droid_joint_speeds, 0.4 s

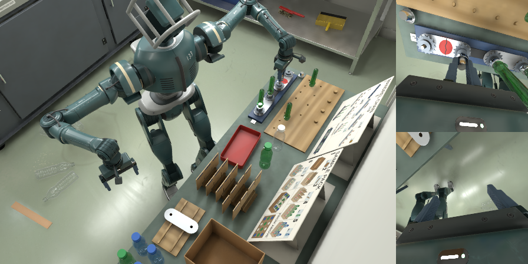R joints 65 87 -54 114 -87 100 -153, 356 -419 199, 0 0 -100, 0 -100 0, 110. L joints 84 115 -94 119 88 -82 24, 232 516 110, -1 0 -100, 35 -94 0, 19. Torso joints 430. Base. Camera 1092 -471 1350, -52 29 -80, 55 83 -6

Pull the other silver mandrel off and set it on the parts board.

[0.00, 0.00, 0.00, 0.00, 0.00, 0.00, 0.00, 0.00, -0.01, -0.13, 0.03, -0.08, 0.01, -0.02, 0.05, 0.92, 0.000, 0.000, 0.000, 0.000]
